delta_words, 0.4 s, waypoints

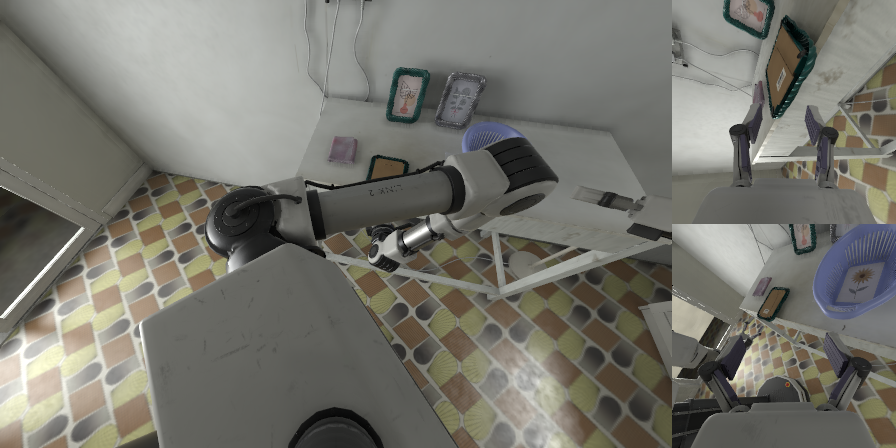R 509 379 293, -54 42 73, 81 50 31, 96. L 142 601 428, 8 26 96, 30 91 -27, 56. Camera 628, 0 87 50, 100 0 0

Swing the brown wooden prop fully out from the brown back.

R right 0 tipaway 0 L right 3 up 19 away 14 tipnear 29 ccw 22 tipright 24 open 3
